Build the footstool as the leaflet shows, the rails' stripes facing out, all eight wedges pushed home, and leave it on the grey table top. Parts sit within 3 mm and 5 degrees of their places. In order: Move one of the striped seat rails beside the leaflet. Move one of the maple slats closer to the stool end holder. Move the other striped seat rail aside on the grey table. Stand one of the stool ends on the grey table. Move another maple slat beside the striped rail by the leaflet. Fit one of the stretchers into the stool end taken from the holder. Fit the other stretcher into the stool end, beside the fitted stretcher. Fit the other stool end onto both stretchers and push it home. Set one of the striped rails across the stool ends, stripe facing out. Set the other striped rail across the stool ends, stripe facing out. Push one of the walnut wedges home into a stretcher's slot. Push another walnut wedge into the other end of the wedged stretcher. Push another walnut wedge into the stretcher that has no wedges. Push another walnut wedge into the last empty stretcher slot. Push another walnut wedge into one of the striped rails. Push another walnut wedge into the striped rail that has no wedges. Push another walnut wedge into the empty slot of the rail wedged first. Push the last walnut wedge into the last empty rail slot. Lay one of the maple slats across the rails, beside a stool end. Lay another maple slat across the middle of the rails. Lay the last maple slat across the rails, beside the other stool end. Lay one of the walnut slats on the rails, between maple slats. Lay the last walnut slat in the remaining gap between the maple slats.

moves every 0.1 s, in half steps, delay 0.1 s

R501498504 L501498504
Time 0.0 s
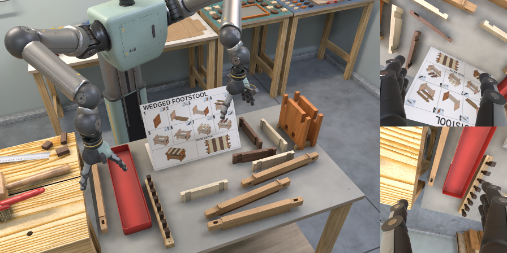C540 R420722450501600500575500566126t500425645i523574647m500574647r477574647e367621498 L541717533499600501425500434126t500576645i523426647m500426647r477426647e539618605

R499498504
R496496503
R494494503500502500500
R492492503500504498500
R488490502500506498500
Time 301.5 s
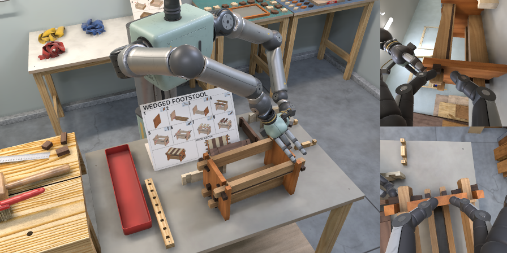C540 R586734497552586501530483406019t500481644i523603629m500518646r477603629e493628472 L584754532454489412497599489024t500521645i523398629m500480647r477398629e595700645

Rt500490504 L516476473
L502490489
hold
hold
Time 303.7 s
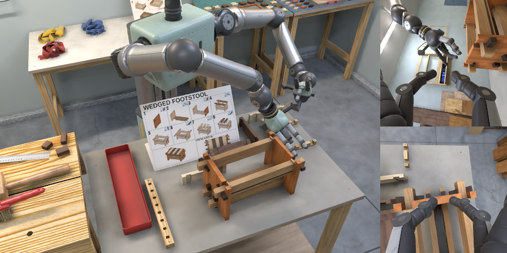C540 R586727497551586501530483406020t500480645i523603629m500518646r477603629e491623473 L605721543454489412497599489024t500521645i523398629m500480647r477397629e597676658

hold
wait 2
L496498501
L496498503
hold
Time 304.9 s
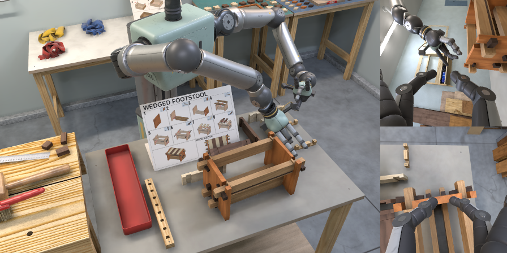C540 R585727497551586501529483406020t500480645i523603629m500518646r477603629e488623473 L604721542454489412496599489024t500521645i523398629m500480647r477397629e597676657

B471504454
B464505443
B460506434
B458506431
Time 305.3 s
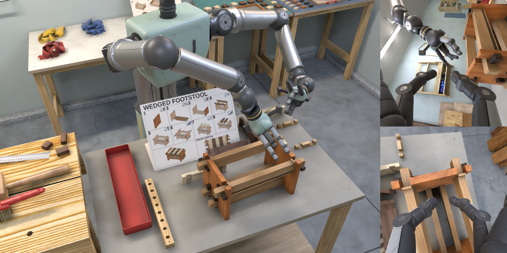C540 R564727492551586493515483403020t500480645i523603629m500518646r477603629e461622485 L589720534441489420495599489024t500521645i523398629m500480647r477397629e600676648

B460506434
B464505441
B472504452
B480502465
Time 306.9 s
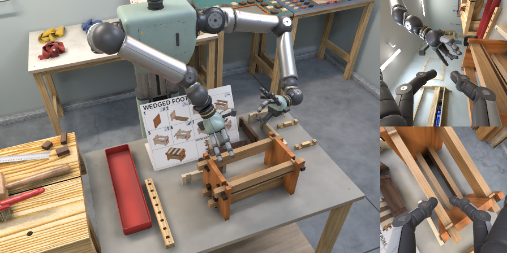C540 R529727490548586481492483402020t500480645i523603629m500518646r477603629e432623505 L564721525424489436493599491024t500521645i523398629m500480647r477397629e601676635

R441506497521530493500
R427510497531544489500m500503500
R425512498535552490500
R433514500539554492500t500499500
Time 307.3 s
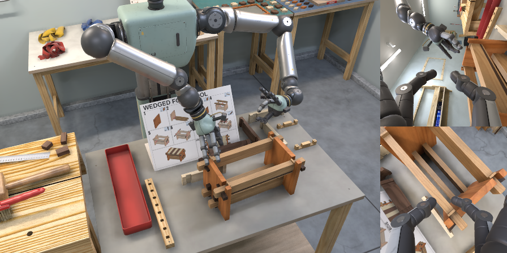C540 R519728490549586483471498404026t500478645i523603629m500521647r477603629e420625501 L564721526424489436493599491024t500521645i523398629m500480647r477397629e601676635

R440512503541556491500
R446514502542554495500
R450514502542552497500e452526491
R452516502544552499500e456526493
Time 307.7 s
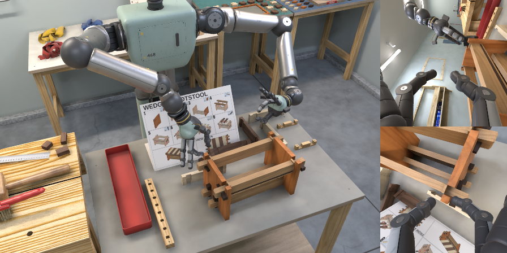C540 R506732490548587490436527428027t500477645i523603629m500521647r477603629e405631497 L564721526424489436493599491024t500521645i523398629m500480647r477397629e601676635

R454518503545552501500
R458522503543552501500
R460524500541554504500
R462524502541554506500
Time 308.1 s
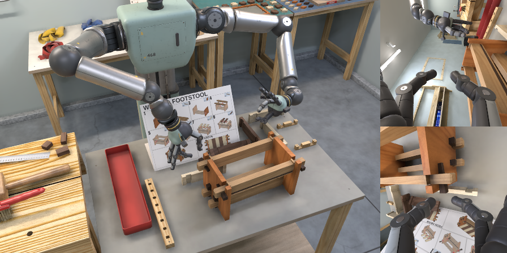C540 R496736490547588501415545471027t500477645i523603629m500521647r477603629e396638495 L564721526424489436493599491024t500521645i523398629m500480647r477397629e601676635

R464526502542554508500
R466528501542554510500
R468532501542556510500e488530498
R469534499538554510500e486532498
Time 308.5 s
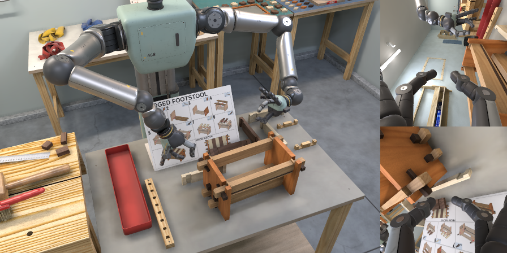C540 R489742491544589511412541522027t500477645i523603629m500521647r477603629e389645495 L564721526424489436493599491024t500521645i523398629m500480647r477397629e601676635

R469538499538556512500e488538498
R473540498541556514500
R476544500539554514500
R480552499539554514500
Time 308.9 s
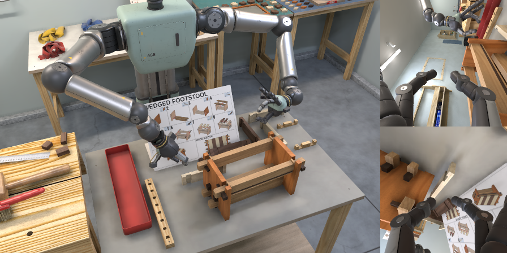C540 R483750490543588519428521566027t500477645i523603629m500521647r477603629e386653495 L564721526424489436493599491024t500521645i523398629m500480647r477397629e601676635

R484558499537552514500
R492558501528542512500
R501552506517526507500
R503530506507512505500
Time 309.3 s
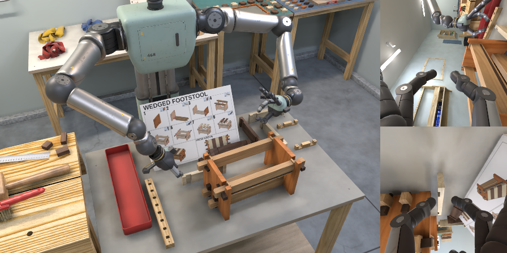C540 R480763490543586527457493590027t500477645i523603629m500521647r477603629e386664494 L564721525424489436493599491024t500521645i523398629m500480647r477397629e601676635

hold
hold
R496498501500500498500
hold
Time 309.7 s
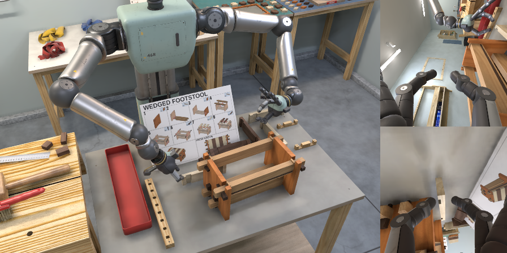C540 R481767491542586527462489592027t500477645i523603629m500522647r477603629e388667494 L564721526424489436493599491024t500521645i523398629m500480647r477397629e601676635

R498502500t500502500m500499500
R506514499500498498500t500503499i500499501m500496499r500499501
R512528498t500501500i500501500m500499500r500501500
R513536504500498498500
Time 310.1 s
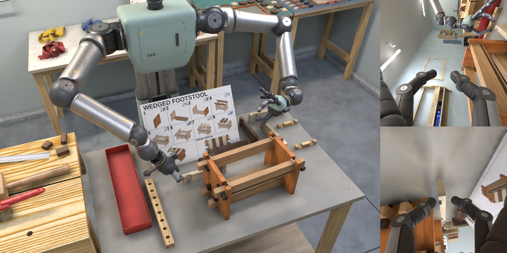C540 R482769490543586528462490592024t500478645i523602629m500520646r477602629e390669494 L564721526424489436493599491024t500521645i523398629m500480647r477397629e601676635

R511538508
R505528507
R503516506t500502500m500499500
R501508504t500505500i500501499m500495500
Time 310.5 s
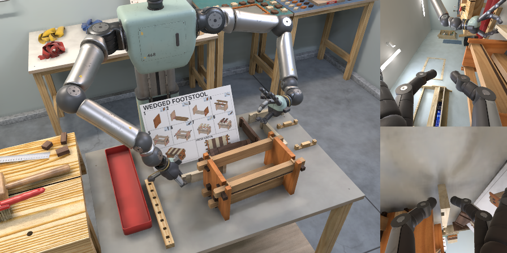C540 R484776491544585528461490591024t500478645i523602630m500520646r477602630e393673494 L564721525424489436493599491024t500521645i523398629m500480647r477397629e601676635

R498504502t500505500r500501499
Rt500505500i500501499m500495500
Rt500505500m500495500
Rt500505500m500495500
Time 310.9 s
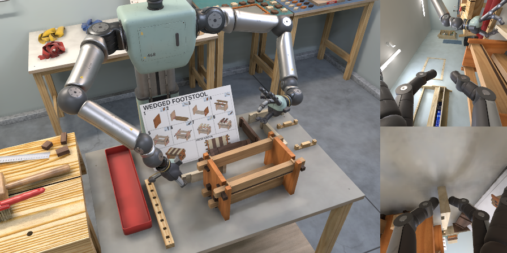C540 R485777491544585528461490592015t500483645i523601630m500516646r477602630e393674494 L564721526424489436493599491024t500521645i523398629m500480647r477397629e601676635

Rt500505498i500501499m500492497r500501499
Rt500517492i500499501m500474487r500498501
Rt500527485i500496504m500461474r500495504
Rt500529482i500493506m500458470r500493505
Rt500530483i500492506m500457470r500495504
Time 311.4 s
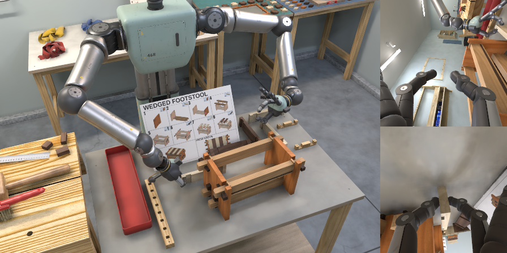C540 R485777491544585528461490592009t500486644i523598633m500513646r477595635e393674494 L564721526424489436493599491024t500521645i523398629m500480647r477397629e601676635

Rt500529483i500494505r500497502
Ri500494504r500499501
Ri500495504r500499501
Rr500498501
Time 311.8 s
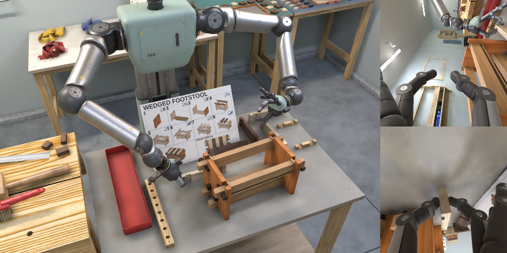C540 R485777491544585528461490592009t500486644i523591638m500513646r477590639e393674494 L564721526424489436493599491024t500521645i523398629m500480647r477397629e601676635

R500494502498500502500i500496502r500498501
R505468507486498514500i500499501e525462492
R512438514470498525500i500499501e545432487
R520422523452494528500i500498501e561418488
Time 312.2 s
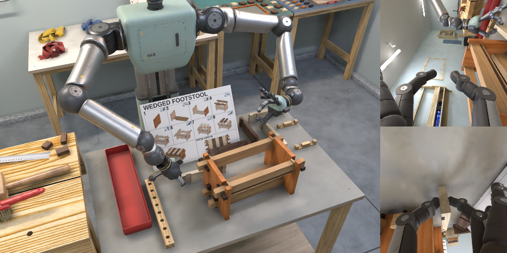C540 R485775492540588525461492592009t500486644i523586641m500513646r477585643e395671493 L564721525424489436493599491024t500521645i523398629m500480647r477397629e601676635

R523422531441488525500i500501499e576420496
R524430535436484518500e598424505
R524438535433478515500i500499500e614430514
R519450533433472513500
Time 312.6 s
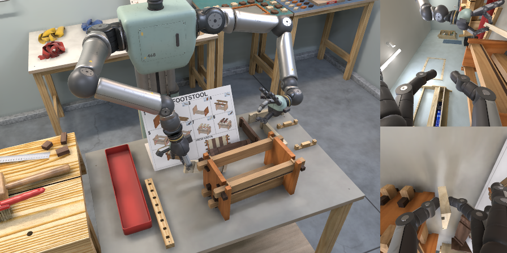C540 R490759497522597489454521586009t500486644i523587641m500513646r477584643e410653492 L564721526424489436493599491024t500521645i523398629m500480647r477397629e601676635

R519454531435470510500i500496502
R518450527444470507500i500496502e625456549
R514446522454470503500i500496502e599450551
R502442510471470484500
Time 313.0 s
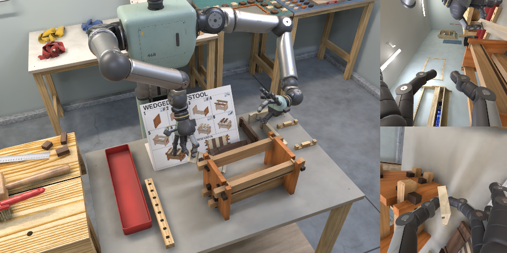C540 R495749502521584451435550557009t500486644i523583643m500513646r477584643e437642500 L564721525424489436493599491024t500521645i523398629m500480647r477397629e601676635

R489442498488468465500i500497501
R484452490496474462500
R485472492499480470500i500497501m500457470
R494484501500482476500
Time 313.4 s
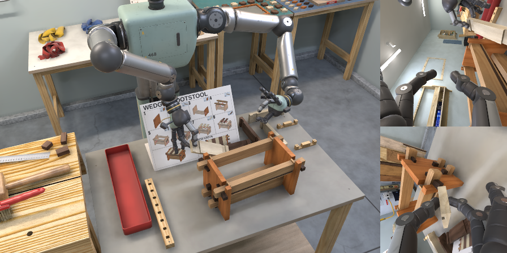C540 R495737503546570446436569535009t500486644i523579645m500513646r477584643e424636497 L564721526424489436493599491024t500521645i523398629m500480647r477397629e601676635

R498484502501484478500e355550482
R500482502501484478500e353560495
R498480500500484474500e351578505
R495476495501482467500e359594520
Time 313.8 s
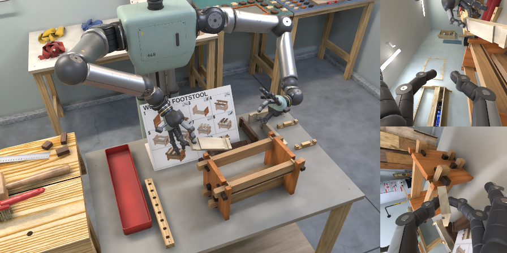C540 R494734502563562452444578527009t500486644i523578645m500513646r477584643e396645494 L564721526424489436493599491024t500521645i523398629m500480647r477397629e601676635

R493474491503482465500e376590534
R494474491502482463500e396586537
R499474494514486457500e413578542
R501472496530494449500e426578546
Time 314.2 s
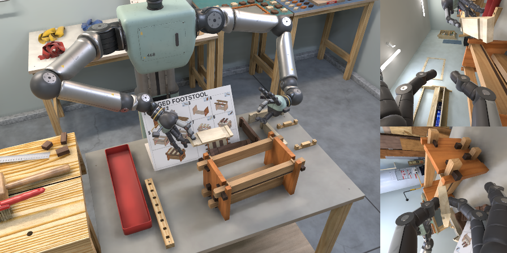C540 R494729501580546462460589522009t500486644i523577645m500513646r477584643e371663500 L564721525424489436493599491024t500521645i523398629m500480647r477397629e601677635

R502474500546498446500
R504482501553498449500
R509488507556498457500
R512496510561498462500
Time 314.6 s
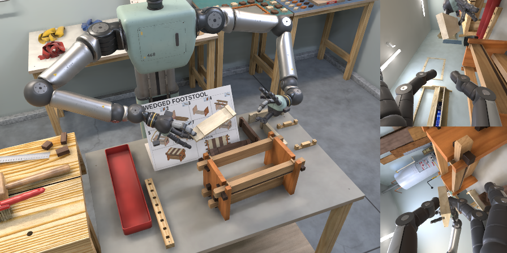C540 R496723501594523474492587549009t500486644i523577645m500513646r477584643e360675507 L564721526424489436493599491024t500521645i523398629m500480647r477397629e601676635

R514500512563498464500
R514506514564498468500e520538499
R514508512564498472500e522536499
R512510512565496476500e518534501
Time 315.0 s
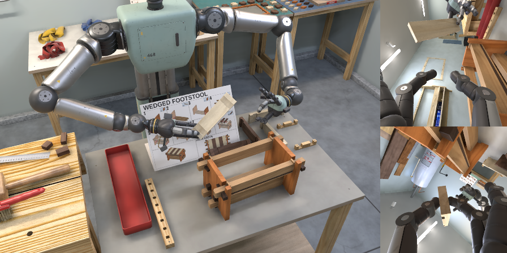C540 R499723504598507483511555583009t500486644i523577645m500513646r477584643e362683508 L564721525424489436493599491024t500521645i523398629m500480647r477397629e601677635

R512510510567496477500e519536503
R512510510568496479500e517534503
R512510510568494483500
R512510510568494483500
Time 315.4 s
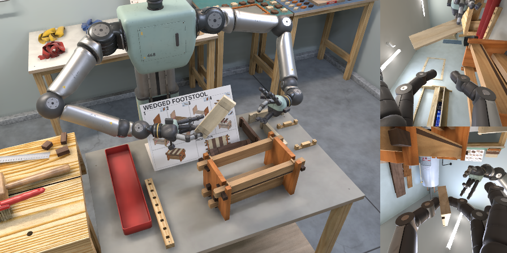C540 R503726506599496487513499599009t500486644i523577645m500513646r477584643e367692508 L564721525424489436493599491024t500521645i523398629m500480647r477397629e601677635

R513512508569494485500
R513514508569494487500
R513512506569494487500e517526505
R513512504569494489500
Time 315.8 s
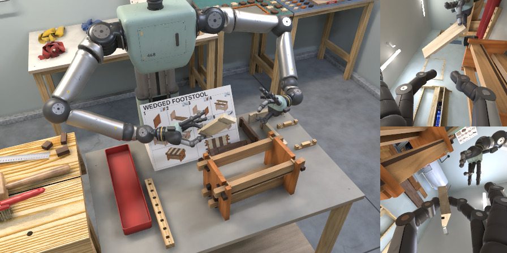C540 R506729507599491489506455589009t500486644i523577645m500513646r477584643e369698510 L564721526424489436493599491024t500521645i523398629m500480647r477397629e601676635

R514512502569494489500
R516512498567494489500
R515510492569494491500
R516508485567494491500e517518503
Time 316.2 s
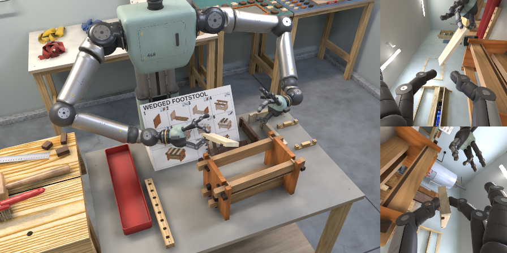C540 R510732507599488488497416554009t500486644i523577645m500513646r477584643e372704512 L564721526424489436493599491024t500521645i523398629m500480647r477397629e601676635

R515510477561494490500e520516501
R514516472551494490500e521516503
R507512479533496493500
R501504492
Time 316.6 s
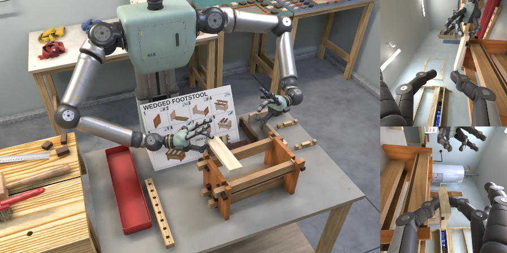C540 R513735502598487487488401511009t500486644i523577645m500513646r477584643e376708513 L564721526424489436493599491024t500521645i523398629m500480647r477397629e601676635

hold
hold
hold
Rt500528485m500457469
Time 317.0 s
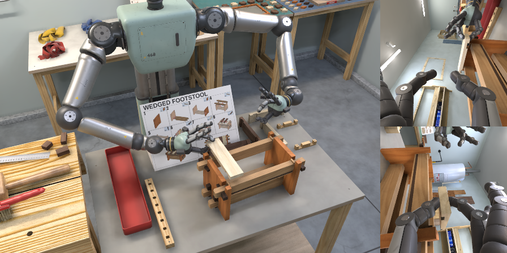C540 R514735501598486487487401506009t500486644i523577645m500513646r477584643e376708513 L564721526424489436493599491024t500521645i523398629m500480647r477397629e601676635

R499502496
R504514487500498498500
R507524481499498496500
R505524481
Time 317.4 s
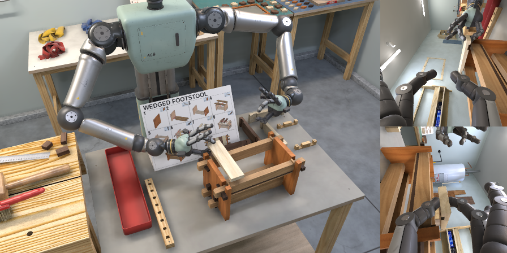C540 R515738499598485488486401505009t500486644i523577645m500513646r477584643e378709513 L564721526424489436493599491024t500521645i523398629m500480647r477397629e601676635

R502516486
R496510490498502500500
R493504495498504500500
R491502497500504500500
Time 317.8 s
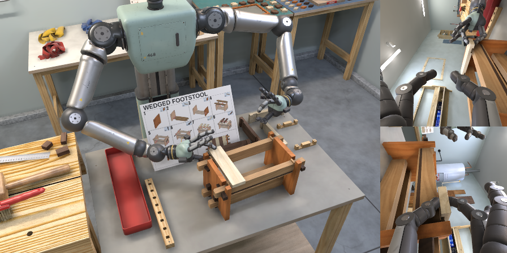C540 R515741496598485487486401506009t500486644i523577645m500513646r477584643e380711514 L564721525424489436493599491024t500521645i523398629m500480647r477397629e601676635

R492500499500504498500
hold
hold
hold
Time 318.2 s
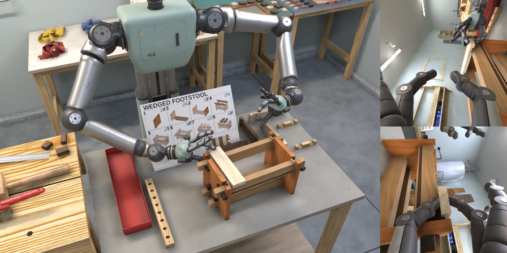C540 R515742495598484485485401506009t500486644i523577645m500513646r477584643e380712515 L564721526424489436493599491024t500521645i523398629m500480647r477397629e601676635

R496498501500500500500t500519491m500469482r500503498
R496498503t500505498m500492497r500501500
Rt500499500m500500501
R496498503m500501500
Rt500499500
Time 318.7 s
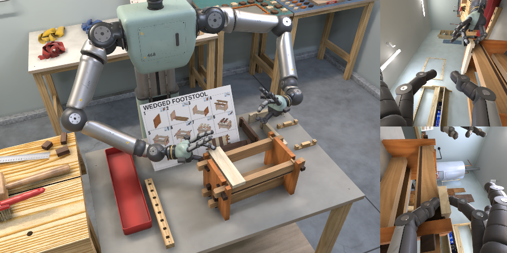C540 R514742495598485485485401506013t500485644i523577645m500515647r477584643e380712515 L564721526424489436493599491024t500521645i523398629m500480647r477397629e601676635

R497498505m500500499r500499501
R494498513t500497500i500505498m500503499r500503498
R487498522t500496499
R486496527
R488492524t500498500i500506497r500507496
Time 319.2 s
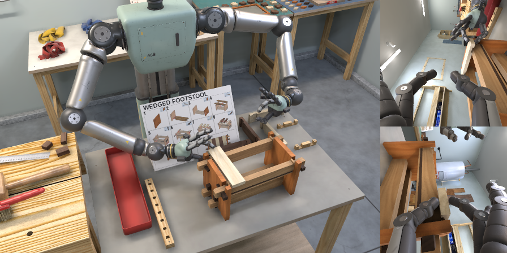C540 R513742498598485485485401506018t500482644i523581644m500517646r477584643e379712515 L564721525424489436493599491024t500521645i523398629m500480647r477397629e601676635

R492480515i500513492r500509494
R497472505i500513491r500514490
R499478494i500513491m500500501r500510493
R502492489i500510493
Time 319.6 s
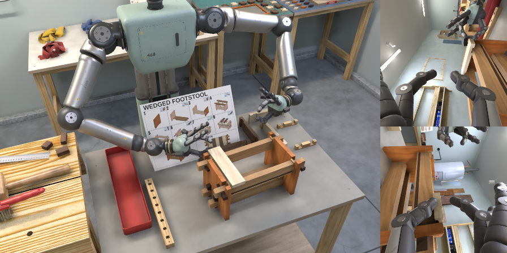C540 R512738501598485485485401506021t500480644i523592637m500518646r477590639e376711516 L564721526424489436493599491024t500521645i523398629m500480647r477397629e601676635

R504498487r500504496
R502498489t500499501i500502498r500504496e511494490
R501498494i500502498r500506495e507494491
hold
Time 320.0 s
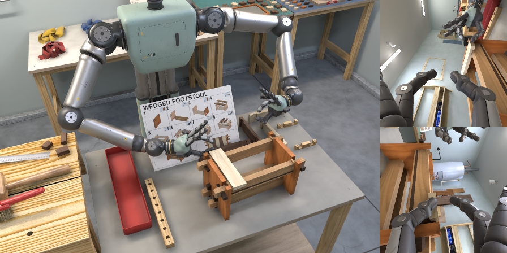C540 R513737498598485485485401506021t500480645i523600632m500519647r477598633e377710514 L564721526424489436493599491024t500521645i523398629m500480647r477397629e601677635

R498498498
Ri500504497
R496498501
R492498511i500502498
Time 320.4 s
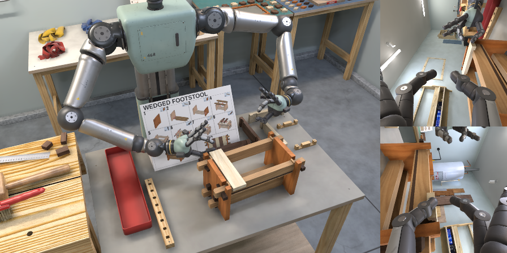C540 R513737498598485485485401506021t500480645i523601630m500519647r477603629e377710514 L564721526424489436493599491024t500521645i523398629m500480647r477397629e601677635

R486498527
R482498539
R480498540
R486498527
